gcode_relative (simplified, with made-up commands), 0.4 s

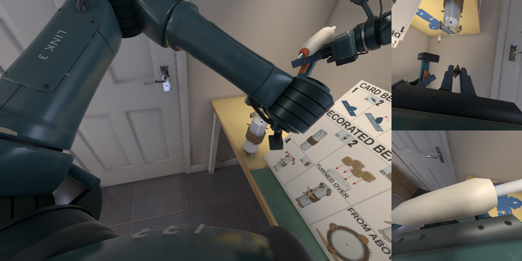R 679 -34 398, 31 74 -59, 93 -36 4, 55. L 510 30 353, 88 19 -43, -17 98 8, 16. Base. Camera 104 36 566, 65 32 -69, 44 -90 0

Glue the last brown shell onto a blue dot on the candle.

T1 G91 G1 X-16.0 Y48.6 Z-46.0 A0.1 B-0.1 C3.9 S52.7
T2 G91 G1 X-0.5 Y-0.1 Z0.3 A0.0 B0.0 C0.0 S12.2
